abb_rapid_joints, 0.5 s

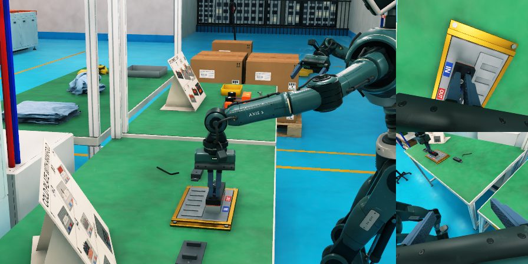R joints -17 65 30 121 -64 75 -49, 365 -287 270, 29 77 -57, 94 -35 0, 110. L joints 59 73 -73 54 90 -75 -90, 415 636 72, 0 0 -100, 94 33 0, 8. Torso joints 432. Base. Camera -86 1964 626, 37 -89 -26, -92 -39 2
T_ROB_R: MoveAbsJ [-16.6,64.6,29.9,120.9,-64.2,74.9,-49.2], vmax, fine, tool0;
T_ROB_R: g_MoveTo 110.0;
T_ROB_L: MoveAbsJ [59.5,72.7,-72.7,54.2,90.1,-75.2,-90.3], vmax, fine, tool0;
T_ROB_L: g_MoveTo 7.9;
Set_torso [432.4];
Set_base [0.0,0.0,0.0];

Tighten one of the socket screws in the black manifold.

T_ROB_R: MoveAbsJ [-16.7,64.5,29.9,120.9,-64.3,74.9,-49.3], vmax, fine, tool0;
T_ROB_L: MoveAbsJ [60.3,71.2,-72.8,52.4,89.6,-75.7,-152.7], vmax, fine, tool0;
T_ROB_L: g_MoveTo 0.0;
Set_base [0.1,0.1,0.0];
